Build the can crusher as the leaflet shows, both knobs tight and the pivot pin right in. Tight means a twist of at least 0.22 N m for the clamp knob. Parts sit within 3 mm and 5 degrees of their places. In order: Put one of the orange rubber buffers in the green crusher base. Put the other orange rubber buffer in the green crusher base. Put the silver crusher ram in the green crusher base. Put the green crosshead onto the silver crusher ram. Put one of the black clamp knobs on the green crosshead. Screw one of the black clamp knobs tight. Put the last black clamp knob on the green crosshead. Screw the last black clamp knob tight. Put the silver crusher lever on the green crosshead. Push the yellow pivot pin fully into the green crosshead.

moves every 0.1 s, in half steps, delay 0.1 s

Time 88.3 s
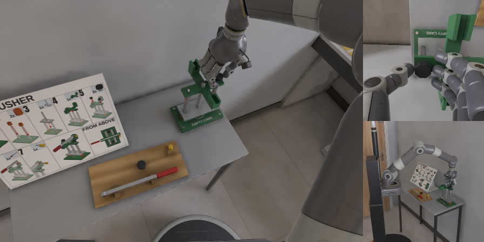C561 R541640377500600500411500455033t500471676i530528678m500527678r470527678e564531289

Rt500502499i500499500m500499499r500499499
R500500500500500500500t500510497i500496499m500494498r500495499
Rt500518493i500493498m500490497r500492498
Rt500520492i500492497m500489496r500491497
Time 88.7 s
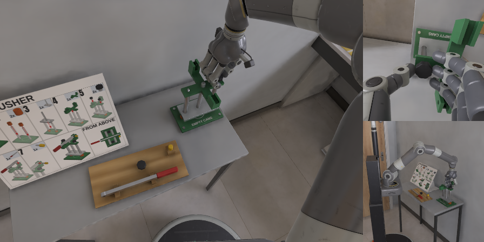C561 R542640377500600500414500449029t500474676i530524677m500526678r470523677e565531290

R498498498500508500500t500517494i500494498m500487497
R498498498500528500500t500513496r500498500
R497498496500552500500t500511497i500500501m500488498r500501501
R497498496500578500500t500509497i500502501m500489498r500502501
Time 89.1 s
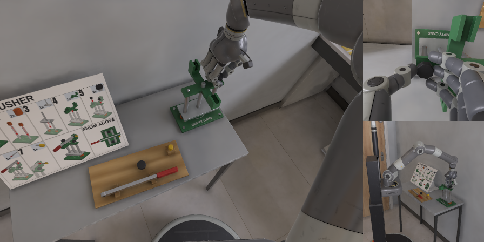C561 R542640377500600500408500462027t500477675i530517675m500528678r470516676e565531290

R498500498500596500500t500507498i500503502m500491498r500503501
R498500498500602500500t500505498i500504501m500492498r500503501
R496500499500604500500t500503499i500504501m500493498r500504501
R498500500500602500500t500502499m500494499e478496500
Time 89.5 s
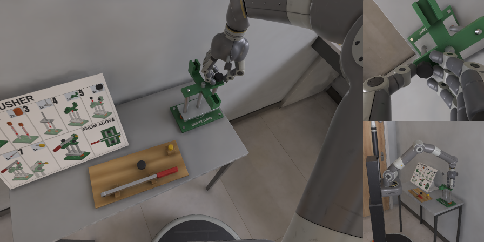C561 R542640377500600500405499532028t500476676i530520677m500527679r470519677e560529289

R498500500500602500500t500504499m500493499
R500500500500602500500t500506498m500492498r500500501
R500500500500602500500t500509498i500499500m500492498r500498500
R500500500500604500500
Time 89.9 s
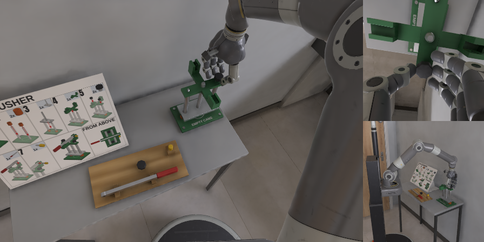C561 R542640377500600500456500590028t500474676i530522677m500526679r470521678e554528289

R500500500500606500500m500492498
R500500500500608500500t500506498m500493498r500501500
R500500502500608500500t500505498i500501500
R500500502500606500500t500503498m500494498r500502500
